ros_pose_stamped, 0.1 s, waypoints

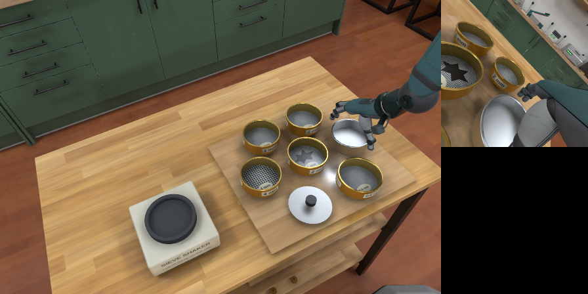R 572 22 59, 0 0 -100, 100 1 0, 96, tips 15 -22 118, 21 116 118, 4 117 119. Base. Camera 184 601 763, 59 -27 -77, -49 -87 -7
pose: {position: {x: 0.5720, y: 0.0218, z: 0.0588}, orientation: {x: -0.702, y: -0.712, z: 0.001, w: 0.000}}
gripper: {position: 0.0960}
thumb: {thumb_x: 0.0152, thumb_y: -0.0220, thumb_z: 0.1178}
index: {index_x: 0.0211, index_y: 0.1160, index_z: 0.1179}
middle: {middle_x: 0.0040, middle_y: 0.1166, middle_z: 0.1194}
base: {forward: 0.0000, left: 0.0000, turn_left: 0.000}

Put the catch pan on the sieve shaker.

pose: {position: {x: 0.5717, y: 0.0215, z: 0.0382}, orientation: {x: -0.701, y: -0.713, z: -0.002, w: 0.000}}
thumb: {thumb_x: 0.0152, thumb_y: -0.0221, thumb_z: 0.1169}
index: {index_x: 0.0210, index_y: 0.1162, index_z: 0.1178}
middle: {middle_x: 0.0040, middle_y: 0.1163, middle_z: 0.1189}
base: {forward: 0.0005, left: 0.0000, turn_left: 0.001}
